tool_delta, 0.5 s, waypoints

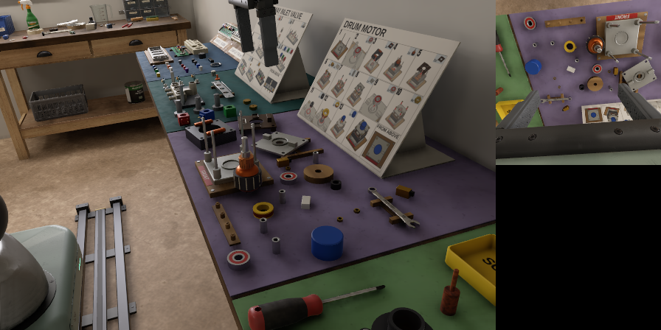R 7 142 679, 7 100 2, -30 0 95, 110. Camera 442, -3 46 89, 100 7 0

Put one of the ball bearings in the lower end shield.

R544602551501433501500
